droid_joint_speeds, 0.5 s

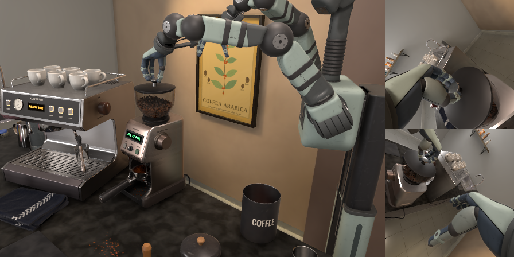R joints 161 -16 56 52 77 -52 -26, 467 52 475, 0 0 -100, 100 0 0, 81, tips 13 -10 103, 18 89 104, 3 90 105, -11 90 102. L joints 147 10 -12 55 -45 -48 -1, 625 223 413, 8 -7 -99, -86 50 -11, 22, tips 13 -21 104, 17 -56 106, 3 -57 105, -10 -49 102. Torso joints 799. Camera 269 1164 613, 22 -91 -35, -97 -24 1

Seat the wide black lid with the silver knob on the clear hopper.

[0.00, 0.00, 0.00, 0.00, 0.00, 0.00, 0.00, 0.00, 0.000, 0.000, 0.000, 0.000, 0.000, 0.000, 0.000, 0.000, 0.000, 0.000, 0.000, 0.000, 0.00, -0.02, -0.01, 0.04, 0.00, 0.03, 0.00, 0.74, -0.002, 0.026, 0.006, 0.001, -0.021, 0.004, -0.001, -0.010, 0.002, 0.000, 0.000, 0.000, 0.000]
